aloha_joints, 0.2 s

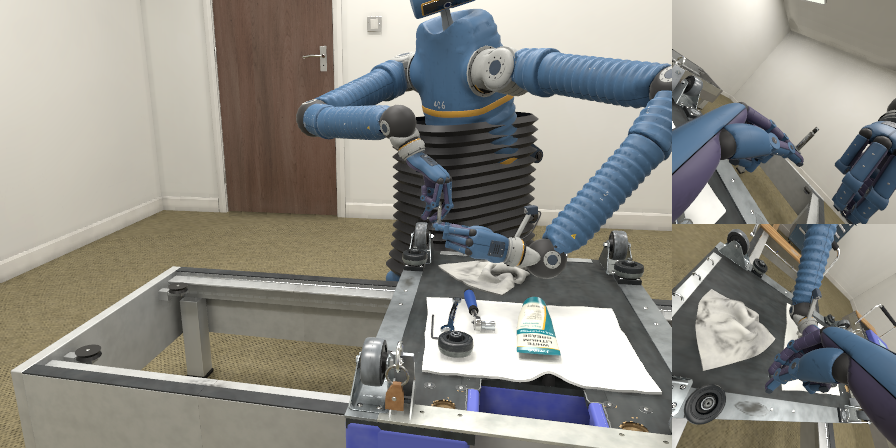R joints 94 -13 -86 78 87 -64 -24, 548 459 168, 2 -8 -100, -37 92 -8, 8, tips 15 28 144, 24 50 142, 6 54 142, -8 33 66. L joints 30 88 -57 99 57 60 98, 598 555 167, 33 -94 10, -91 -34 -24, 0, tips 17 -31 144, 16 -52 143, 7 -37 66, -10 -36 57. Torso joints 112. Camera 1417 1495 517, -49 -83 -27, -86 51 -2
[0.531, 1.543, -0.999, 1.729, 0.992, 1.046, 1.703, 0.00, 0.017, -0.031, 0.144, 0.016, -0.052, 0.143, 0.007, -0.037, 0.066, -0.010, -0.036, 0.057, 1.634, -0.228, -1.504, 1.366, 1.518, -1.116, -0.423, 0.07, 0.015, 0.028, 0.144, 0.024, 0.050, 0.142, 0.006, 0.054, 0.142, -0.008, 0.033, 0.066, 0.112]

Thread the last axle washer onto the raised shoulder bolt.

[0.530, 1.541, -1.000, 1.727, 0.990, 1.046, 1.703, 0.00, 0.018, -0.054, 0.141, 0.019, -0.029, 0.131, 0.007, -0.036, 0.066, -0.010, -0.036, 0.057, 1.650, -0.189, -1.501, 1.436, 1.451, -1.023, -0.239, 0.04, 0.015, 0.031, 0.144, 0.024, 0.049, 0.141, 0.006, 0.053, 0.142, -0.008, 0.033, 0.066, 0.114]
